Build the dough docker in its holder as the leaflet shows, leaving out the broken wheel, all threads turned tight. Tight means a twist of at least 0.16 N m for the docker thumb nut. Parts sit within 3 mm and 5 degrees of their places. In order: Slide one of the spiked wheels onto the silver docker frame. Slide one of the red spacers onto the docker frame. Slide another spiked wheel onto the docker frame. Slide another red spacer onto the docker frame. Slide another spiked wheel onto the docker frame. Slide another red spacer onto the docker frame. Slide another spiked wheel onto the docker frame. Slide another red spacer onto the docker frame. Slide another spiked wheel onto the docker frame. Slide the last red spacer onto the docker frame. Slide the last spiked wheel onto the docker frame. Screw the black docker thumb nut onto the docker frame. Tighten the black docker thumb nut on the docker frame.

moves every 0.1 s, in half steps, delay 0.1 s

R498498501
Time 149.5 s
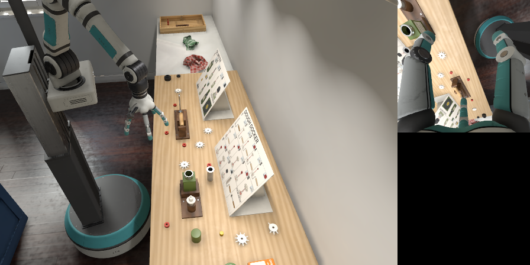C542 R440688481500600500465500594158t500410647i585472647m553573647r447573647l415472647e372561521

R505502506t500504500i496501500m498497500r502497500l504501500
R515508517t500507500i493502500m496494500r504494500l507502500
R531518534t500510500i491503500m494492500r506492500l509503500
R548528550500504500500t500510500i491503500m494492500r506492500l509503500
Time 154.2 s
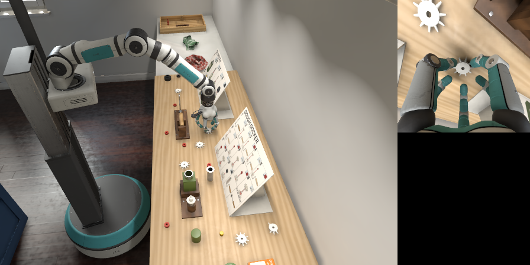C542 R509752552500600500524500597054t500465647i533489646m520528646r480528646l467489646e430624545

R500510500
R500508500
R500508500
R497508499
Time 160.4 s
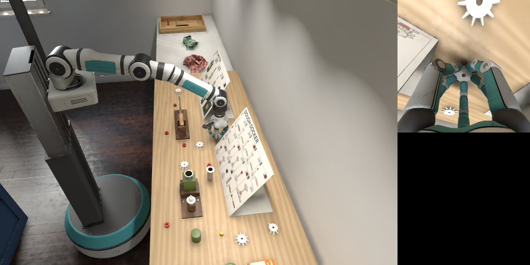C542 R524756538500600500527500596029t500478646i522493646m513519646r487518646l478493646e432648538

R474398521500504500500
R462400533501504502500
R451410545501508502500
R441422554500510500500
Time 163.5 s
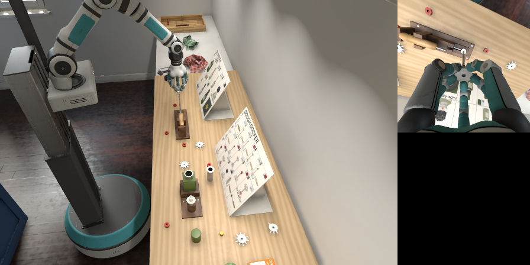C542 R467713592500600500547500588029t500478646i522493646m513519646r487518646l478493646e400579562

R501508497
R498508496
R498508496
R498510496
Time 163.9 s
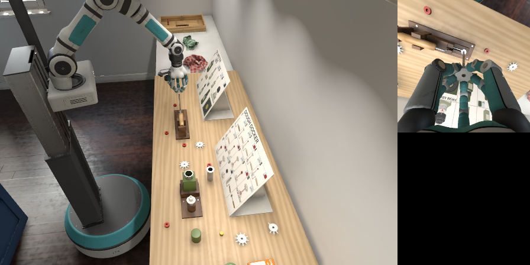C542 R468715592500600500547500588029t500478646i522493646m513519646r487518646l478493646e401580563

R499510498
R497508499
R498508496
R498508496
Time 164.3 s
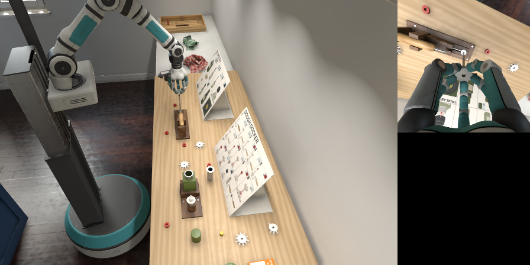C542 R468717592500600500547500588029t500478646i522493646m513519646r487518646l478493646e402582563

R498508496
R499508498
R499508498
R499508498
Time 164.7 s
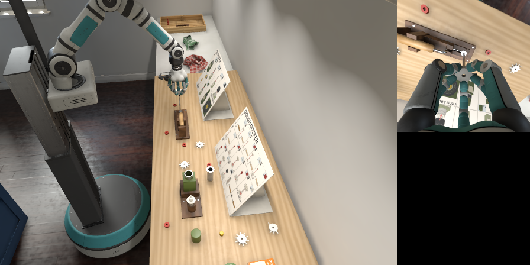C542 R468720592500600500547500588029t500478646i522493646m513519646r487518646l478493646e403583563

R498508496
R498508496
R498508496
R497506499
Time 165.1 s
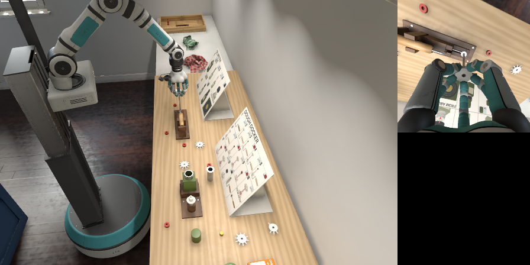C542 R468722592500600500547500588029t500478646i522493646m513519646r487518646l478493646e404584564

hold
hold
R498498496
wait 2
R499516498
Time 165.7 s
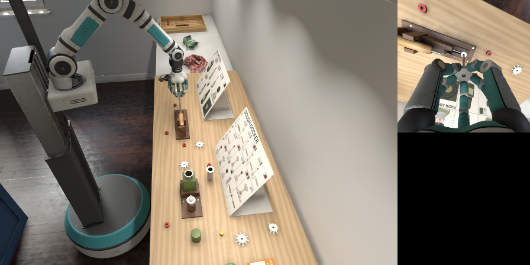C542 R467723592500600500547500588029t500478646i522493646m513519646r487518646l478493646e404584564

R499536498
R498556496
R498568496
R499572498
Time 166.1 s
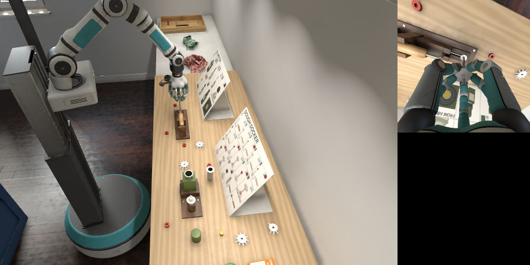C542 R467732592500600500547500588029t500478646i522493646m513519646r487518646l478493646e408589566

R499566498t500509496i488504495m493490494r506491495l512504494
R498550496t500503498i496501498m497496498r502497498l504501498
R498532496t500499500i500500499m500501500r500501500l499500500
R498514496i501500500
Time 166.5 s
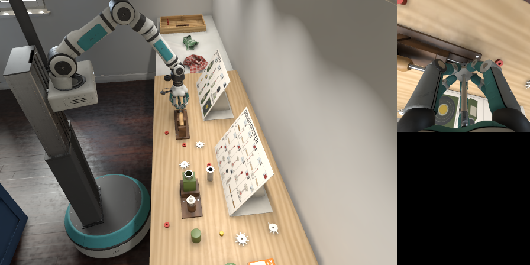C542 R468745592500600500547500588031t500477646i522493647m514519647r486519646l477493646e414598568

R499502498t500499500m501500500r500501500
Ri501500500m501500500r499501500l499500500
Rt500497500i503499500m502502500r498502500l497499500
Rt500493500i506498500m503505500r496505500l494498500
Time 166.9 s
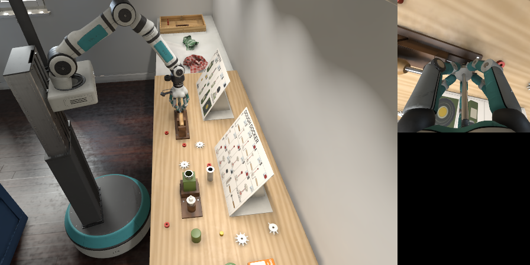C542 R467746592500600500547500588034t500476646i524493647m515520647r486520646l476493646e414600568

Rt500494500i505498500r497504500l496498500
Rm502503500
R499494498t500501500i500499500m500499500r500500501l501500500
R499480498i499500500m499499500
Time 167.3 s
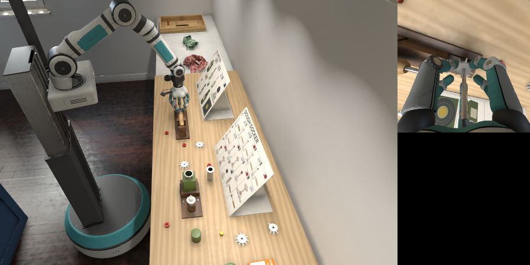C542 R468746592500600500547500588045t500470646i529491647m518525647r482524646l471491646e414600568

R498460496
R498432496
R498408496
R499394498
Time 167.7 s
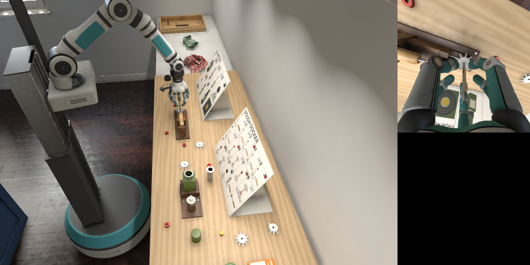C542 R468735592500600500547500588042t500471646i528491647m517524647r483524647l473491646e411594567

R496396502
R492412515
R483434530
R475466556
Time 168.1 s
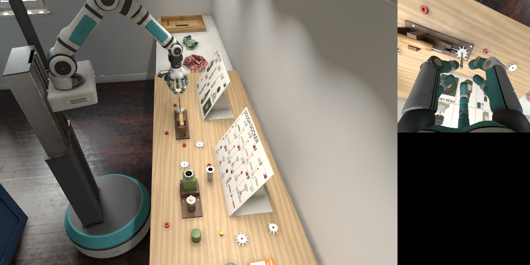C542 R466715594500600500547500588042t500471646i528491647m517524647r483524647l473491646e401581564

R466498573
R465536576
R470564563
R478588543
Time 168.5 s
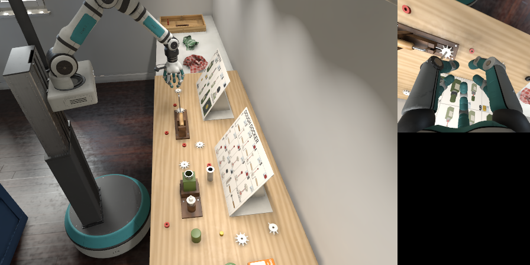C542 R460718609500600499547501588042t500471646i528491647m517524647r483524647l473491646e398581570

R485598529
R490602516
R494596507
R496574500
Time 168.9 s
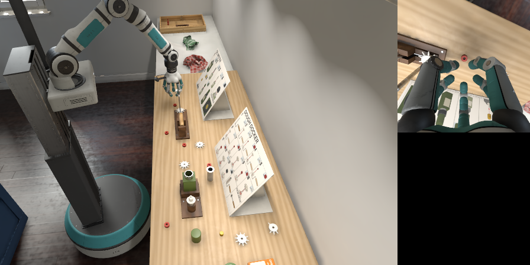C542 R457740616499600499547501588042t500471646i528491647m517524647r483524647l473491646e405594579

R496546497
R499520498
hold
hold
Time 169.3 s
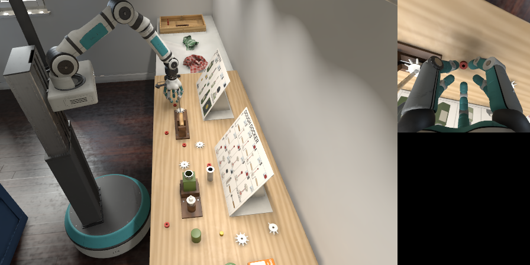C542 R457749616500600500547500588042t500471646i528491647m517524647r483524647l473491646e408602582

hold
R498512496t500503500i497501500m498497500r502497500l503501500
R498526496t500502499i497501498m498497498r502496498l503501499
R499536498t500505498i492503497m495493496r505492496l507502497
R499538498t500501500i498501500m500499500r501499500l501500500
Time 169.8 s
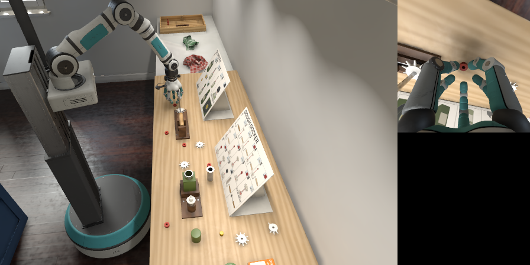C542 R457752616500600500547500588038t500473646i526492646m515522647r484522647l474492646e409605583

R496534497t500501500i498501500m499498500r502498500l502501500
R496522497t500498501i503499502m502503502r498503502l497499502
R499510498t500502501i499500501m499499501r501499501l501501501
R499504498t500506501i495501501m497496501r503496501l505502501
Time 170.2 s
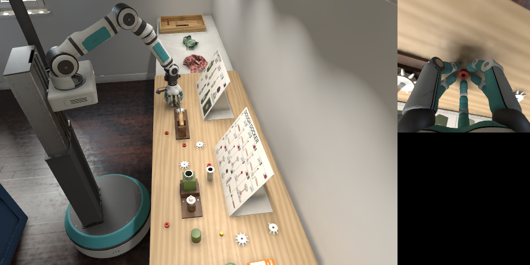C542 R456759616500600500547500588033t500475646i523493646m514519646r486519646l477492646e411610584

Rt500509500i491503500m495493500r505493500l509503500
Rt500505500i495502500m497496500r503496500l505501500
Rt500505500i495502500m497496500r503496500l505502500
Rt500501500i498501499m499498499r502498499l502501499
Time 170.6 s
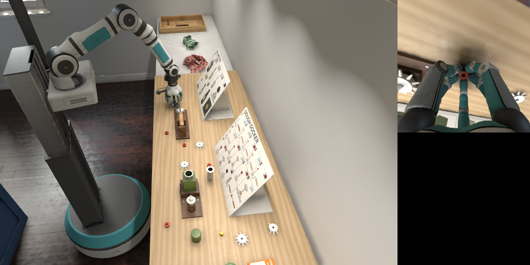C542 R457760616500600500547500588021t500482646i517494647m511515647r489515647l482494647e411611585

Rt500504497i493502496m496494496r505494496l507502496
Rt500508495i488504493m493490493r508490493l512504493
R499496498i487504492r508489492l512504493
R499482498i488504493r507490493
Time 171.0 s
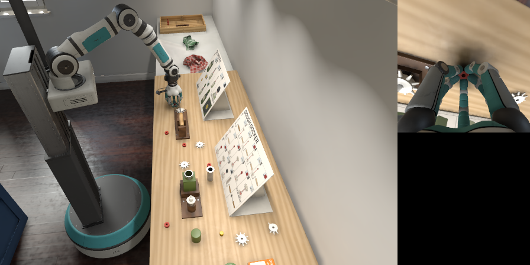C542 R457760616500600500547500588016t500484646i516495646m510513645r491513646l484495646e411611585

R499462498l511502494
R500432496r507491494
R501408493
R502394490
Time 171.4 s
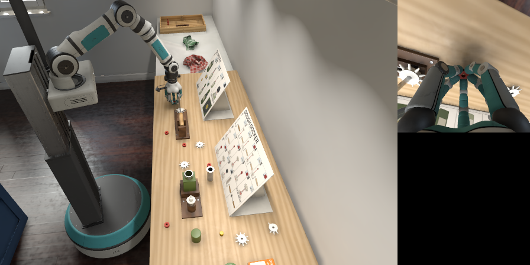C542 R457752616500600500547500588016t500484646i516495646m509512645r491512645l484495646e409605583

R504392485
R508392479
R512396470
R516410459
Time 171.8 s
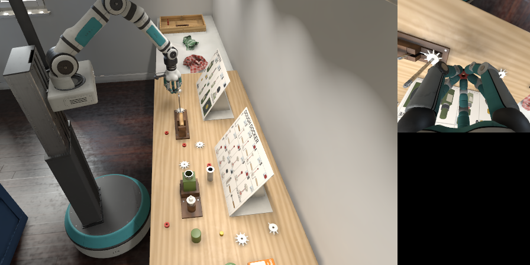C542 R458729613500600500547500588016t500484646i516495646m509512645r491512646l484495646e402589576

R520428449
R530454431
R533476420t500508496i488502494m493493495l512502494
R528492432
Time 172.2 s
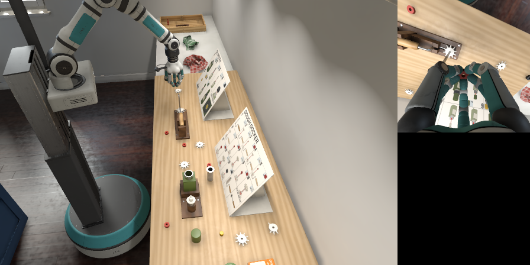C542 R463713602500600500547500588016t500484646i516495646m509512645r491512646l484495646e398580567

R520498453
R509500476
hold
hold
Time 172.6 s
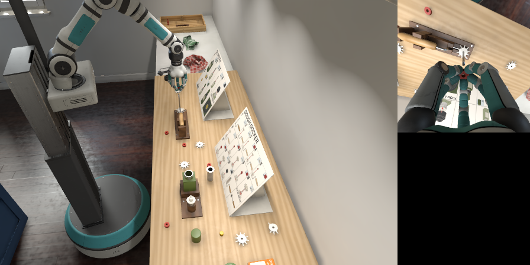C542 R468713592500600500547500588016t500484646i516495646m509513645r491512646l484495646e400579562

hold
hold
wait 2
R499500498
R499504498
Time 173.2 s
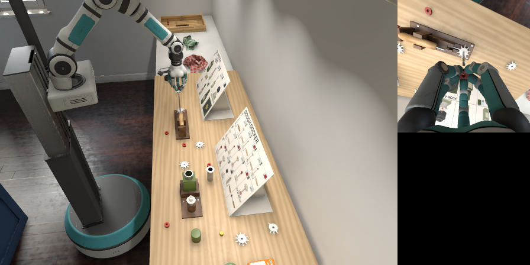C542 R467713592500600500547500588016t500484646i516495646m509513645r491512646l484495646e400579562

R498508496
R496510497
R496508497i487503493r507492494l512501494
R497508499
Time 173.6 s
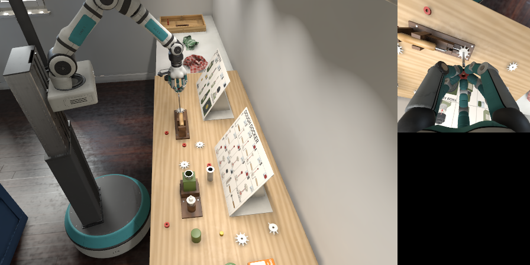C542 R467715592500600500547500588016t500484646i516495646m509513645r491512646l484495646e401580563

R499508498
R499510498
R498510496
R498508496
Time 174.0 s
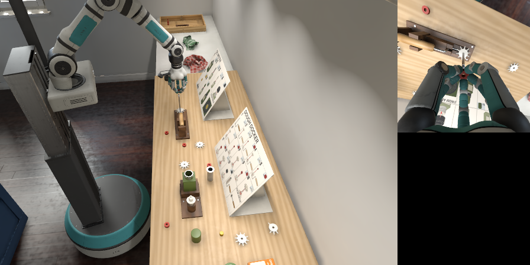C542 R467717592500600500547500588016t500484646i516495646m509513645r491512645l484495646e402581563

R498506496
R499508498
R499510498
R499508498
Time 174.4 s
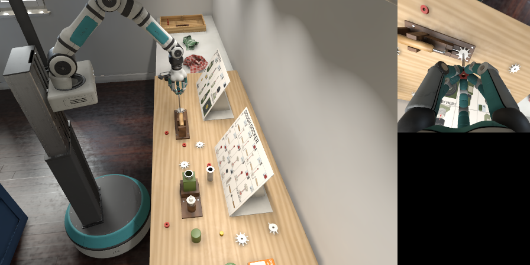C542 R467719592500600500547500588016t500484646i516495646m509513645r491512645l484495646e403583564

R498508496
R498508496
R498508496
R499508498
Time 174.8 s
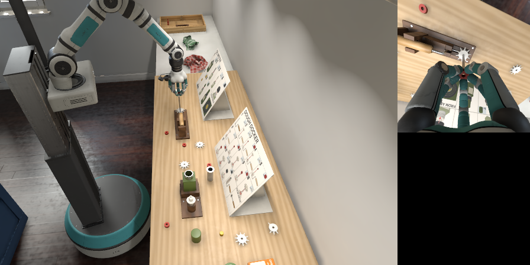C542 R467722592500600500547500588016t500484646i516495646m509513645r491512645l484495646e404584564

R499506498
hold
R496500497
hold
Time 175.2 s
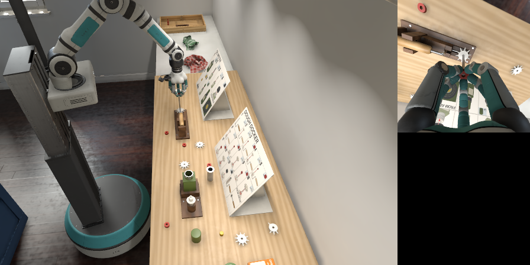C542 R467723592500600500547500588016t500484646i516495646m509513645r491512645l484495646e404585564

hold
R501514497i487502493m495493496
R501534497
R498556496
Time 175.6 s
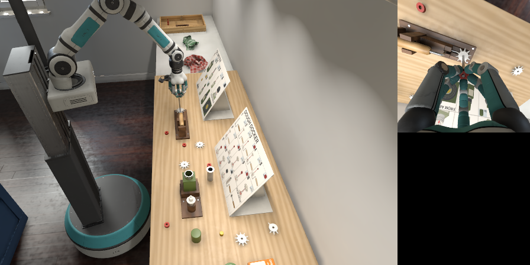C542 R467726592500600500547500588016t500484646i516494646m509512645r491512645l484495646e405585565

R499568498
R501570497
R499564498t500506496i490502494m495495496r505494496l509501495
R498548496t500502499i496501499m498498499r502498499l503500499
